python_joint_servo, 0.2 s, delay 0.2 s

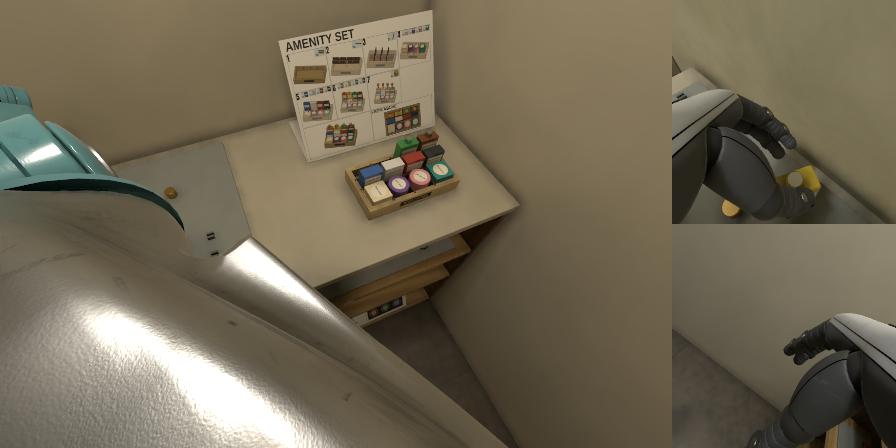R joints -44 -10 17 104 -3 -21 14, 138 -320 732, 0 0 -100, 88 -48 0, 96, tips 15 -12 123, 21 106 124, 4 106 125. L joints -4 47 82 52 -26 -93 144, -78 825 985, -17 59 -79, 80 56 24, 42, tips 15 -19 124, 24 -75 125, 7 -76 125. Torso joints 427. Base. Head 40 58. Camera 86 44 1469, 40 34 -85, 65 -76 0
right.servo_j([-0.763, -0.179, 0.302, 1.817, -0.058, -0.361, 0.242])
right.gripper.move(0.096)
right.move_thumb(0.015, -0.012, 0.123)
right.move_index(0.021, 0.106, 0.124)
right.move_middle(0.004, 0.106, 0.125)
left.servo_j([-0.078, 0.829, 1.435, 0.899, -0.451, -1.624, 2.518])
left.gripper.move(0.042)
left.move_thumb(0.015, -0.019, 0.124)
left.move_index(0.024, -0.075, 0.125)
left.move_middle(0.007, -0.076, 0.125)
torso.move(0.427)
base.move(0.000, 0.000, 0.000)
head.move(0.702, 1.016)

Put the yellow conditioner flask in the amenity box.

left.servo_j([-0.041, 0.868, 1.404, 0.686, -0.464, -1.477, 2.606])
left.gripper.move(0.024)
left.move_thumb(0.015, -0.028, 0.125)
left.move_index(0.024, -0.066, 0.125)
left.move_middle(0.006, -0.067, 0.125)
head.move(0.699, 1.015)
